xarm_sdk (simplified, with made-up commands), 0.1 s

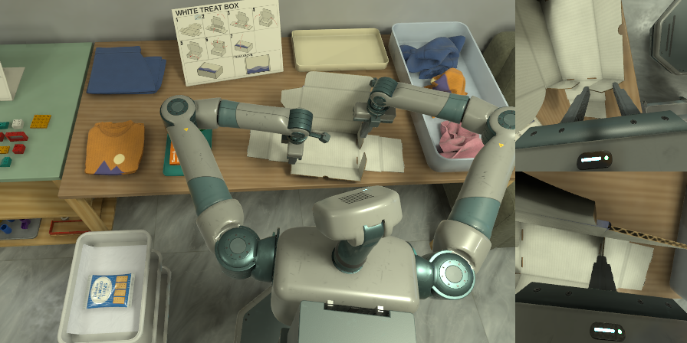R 656 -128 844, 15 1 -99, 3 -100 0, 0. L 533 121 857, 28 1 -96, -96 -1 -28, 56. Base. Camera -260 169 1981, 53 5 -85, 11 -99 1
right.set_servo_cartesian([655.8, -128.3, 844.1, -179.9, -8.5, 1.6])
right.set_gripper_position(0)
left.set_servo_cartesian([533.2, 121.4, 856.6, -164.0, 0.2, -89.3])
left.set_gripper_position(372)
base.move(0.0, 0.0, 0.0)

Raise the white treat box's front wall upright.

right.set_servo_cartesian([656.6, -129.3, 832.8, -179.9, -8.0, 1.6])
right.set_gripper_position(3)
left.set_servo_cartesian([558.2, 121.6, 859.1, -170.7, -0.2, -89.3])
left.set_gripper_position(371)
